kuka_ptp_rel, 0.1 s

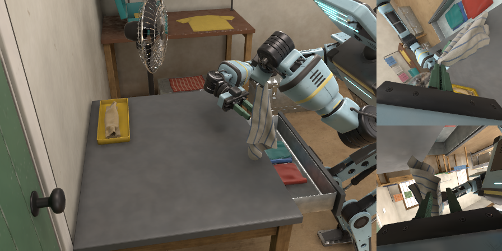R joints 116 19 -74 55 -31 86 -84, 583 -5 898, -47 84 -26, -88 -48 1, 32. L joints 132 21 -48 60 113 -104 -172, 592 90 1083, -14 -70 -70, 68 44 -58, 2. Torso joints 252. Base. Camera 982 1066 1554, -13 -84 -53, -99 17 -2

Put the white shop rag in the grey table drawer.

R: PTP_REL {A1 -0.27, A2 -0.20, A3 -0.02, A4 0.88, A5 -0.23, A6 -0.98, A7 0.30}
R: GRIP(30.7)
L: GRIP(3.0)
